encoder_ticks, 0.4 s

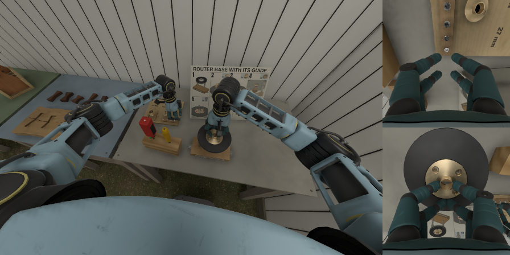R joints 60 21 -68 101 -117 104 158, 431 -40 168, 0 0 -100, -4 100 0, 17, tips 19 -16 131, 19 17 131, -19 7 128, -19 -6 128. L joints 59 31 -70 69 -110 79 34, 555 176 67, 0 -12 -99, 100 1 0, 16, tips 19 17 131, 19 -16 131, -19 -16 131, -19 16 131. Torso joints 815. Base. Head 10 57. Camera 124 12 651, 53 10 -84, 17 -98 0
2725,2292,1279,3197,720,3235,3847,17,19,-16,131,19,17,131,-19,7,128,-19,-6,128,2723,2398,1253,2830,801,2950,2440,16,19,17,131,19,-16,131,-19,-16,131,-19,16,131,815,0,0,2048,2163,2697

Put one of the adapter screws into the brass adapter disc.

2726,2292,1279,3197,721,3235,3846,2,19,-9,128,19,5,127,-19,4,126,-19,-3,126,2716,2385,1246,2810,796,2936,2433,16,19,17,131,19,-16,131,-19,-16,131,-19,17,131,815,0,0,2048,2161,2697
